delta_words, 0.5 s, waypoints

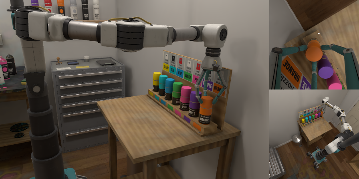R 327 361 886, 0 100 0, -80 0 60, 46, tips 0 -30 199, 25 14 198, -25 15 199. Base. Camera 1364, 0 33 94, 100 -1 0

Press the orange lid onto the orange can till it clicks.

R up 11 away 1 tipaway 0 close 15t500515497i480489494m520488493 B500500500
